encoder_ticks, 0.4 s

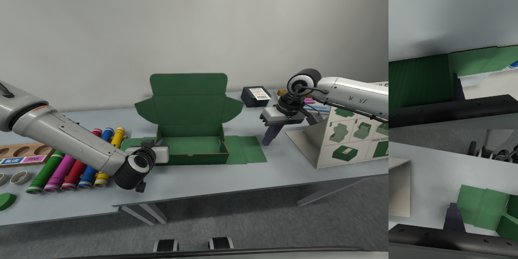R joints 90 57 -95 97 -90 86 -145, 466 -315 37, -3 0 -100, -8 100 1, 0. L joints 105 23 -140 129 -161 76 -47, 490 135 20, 79 -1 -61, 1 100 -1, 3. Torso joints 280. Base. Camera 146 -3 469, 68 -2 -73, -3 -100 0
3069,2700,965,3153,1029,3025,399,0,3239,2315,455,3517,217,2907,1514,3,280,0,0,2048

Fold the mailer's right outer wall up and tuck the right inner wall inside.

3050,2696,959,3145,1019,3007,396,0,3207,2306,440,3491,184,2913,1530,0,279,0,0,2048
